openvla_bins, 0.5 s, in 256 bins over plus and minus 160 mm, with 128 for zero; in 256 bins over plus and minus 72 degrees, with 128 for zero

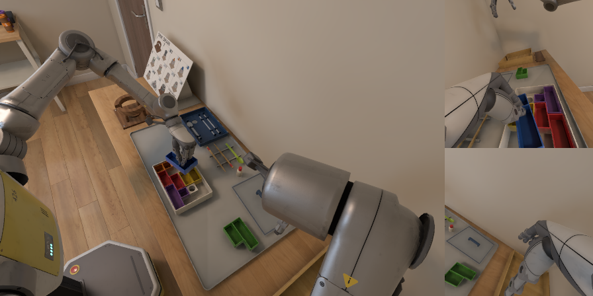R 159 130 446, -6 65 76, 84 -38 39, 104, tips 9 -10 133, 25 112 135, 7 113 135, -11 113 131. L -160 58 856, -12 88 46, -83 -34 44, 0, tips 18 -45 134, 18 -57 136, 7 -48 67, -12 -47 60. Base. Camera 802, 6 -65 -76

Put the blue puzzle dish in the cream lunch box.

128 128 128 128 128 128 255 128 128 128 128 128 128 128 128 128 128 128 128 169 169 101 134 74 65 0 128 128 128 128 128 128 128 128 128 128 128 128 128 128 128
